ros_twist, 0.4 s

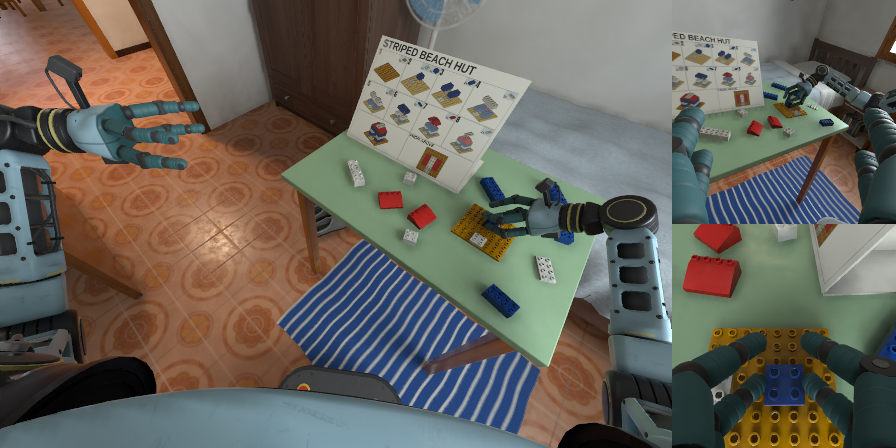R 547 -337 765, 46 62 -64, 80 -60 0, 24, tips 19 -20 131, 19 20 131, -19 22 132, -19 -21 131. L 431 281 1030, 29 -95 -13, -93 -31 21, 112, tips 19 66 131, 19 -66 131, -19 -66 131, -19 66 131. Base. Camera 124 9 1260, 58 7 -81, 12 -99 0

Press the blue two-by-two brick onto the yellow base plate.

right_twist: {linear: {x: 0.002, y: 0.001, z: -0.013}, angular: {x: 0.00, y: 0.00, z: 0.00}}
right_gripper: {position: 0.024}
right_thumb: {thumb_x: 0.000, thumb_y: 0.000, thumb_z: 0.000}
right_index: {index_x: 0.000, index_y: 0.000, index_z: 0.000}
right_middle: {middle_x: 0.000, middle_y: -0.004, middle_z: -0.002}
right_ring: {ring_x: 0.000, ring_y: 0.004, ring_z: 0.000}
left_twist: {linear: {x: 0.000, y: 0.001, z: 0.000}, angular: {x: 0.00, y: 0.00, z: 0.00}}
left_gripper: {position: 0.112}
left_thumb: {thumb_x: 0.000, thumb_y: 0.000, thumb_z: 0.000}
left_index: {index_x: 0.000, index_y: 0.000, index_z: 0.000}
left_middle: {middle_x: 0.000, middle_y: 0.000, middle_z: 0.000}
left_ring: {ring_x: 0.000, ring_y: 0.000, ring_z: 0.000}
cmd_vel: {linear: {x: 0.000, y: 0.000}, angular: {z: 0.000}}
